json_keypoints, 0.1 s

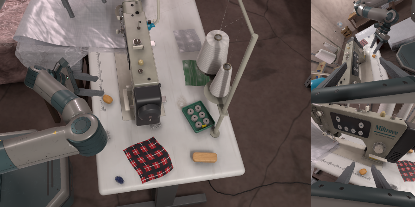R 521 99 877, 75 18 -64, 24 -97 1, 64. L 523 322 1084, 29 -75 -60, -92 -4 -39, 128. Camera 597 -678 2053, 10 49 -87, 99 -16 3
{"right": {"points": [430.8, 77.0, 953.5, 510.4, 139.5, 876.5, 530.7, 58.0, 877.1]}, "left": {"points": [488.0, 411.4, 1155.5, 454.8, 318.6, 1054.7, 590.7, 324.8, 1112.8]}}

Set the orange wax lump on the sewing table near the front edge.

{"done": true}
